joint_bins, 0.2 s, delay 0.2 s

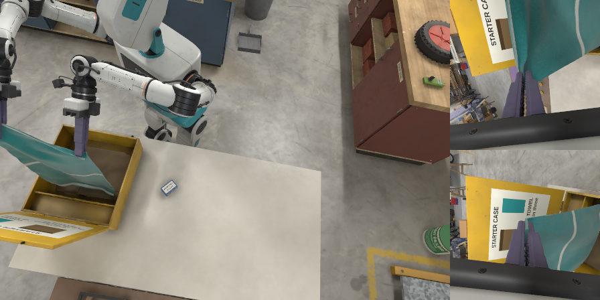R joints 131 33 -106 81 -75 55 -67, 642 -97 505, 68 36 -64, -57 -30 -77, 3. L joints 141 18 -104 96 88 -98 6, 525 129 502, 68 36 -64, -56 -30 -77, 4. Torso joints 396. Base. Camera 586 634 1330, -39 -17 -90, -60 79 11

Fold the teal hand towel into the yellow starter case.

129 133 126 137 125 127 132 0 127 128 129 134 130 127 135 0 128 128 128 128
